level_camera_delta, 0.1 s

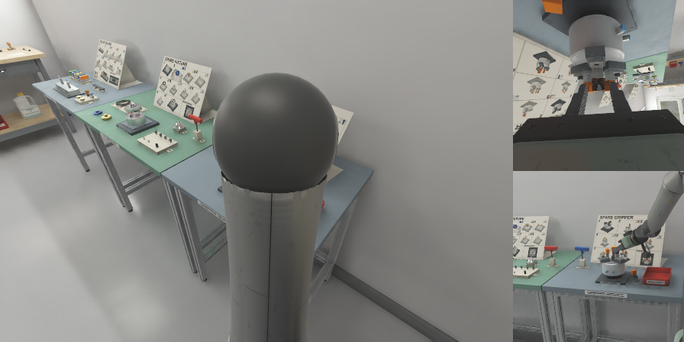R -22 448 631, -29 54 79, -94 0 -35, 37. Camera 607, 0 61 79, 100 0 0

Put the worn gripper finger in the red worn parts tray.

R495509514500500500500
